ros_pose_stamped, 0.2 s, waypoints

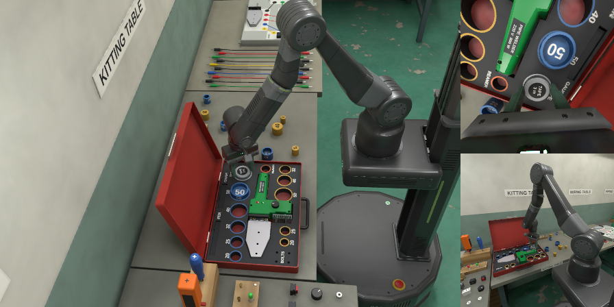R 504 114 41, 0 0 -100, 87 50 0, 53. Base. Camera 313 1118 1191, 15 -68 -72, -99 -12 -9
pose: {position: {x: 0.5044, y: 0.1139, z: 0.0405}, orientation: {x: 0.502, y: 0.865, z: 0.000, w: 0.001}}
gripper: {position: 0.0526}
base: {forward: 0.0000, left: 0.0000, turn_left: 0.000}

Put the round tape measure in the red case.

pose: {position: {x: 0.5039, y: 0.1137, z: 0.0385}, orientation: {x: 0.502, y: 0.865, z: 0.000, w: 0.001}}
gripper: {position: 0.0428}
base: {forward: -0.0001, left: 0.0001, turn_left: 0.000}
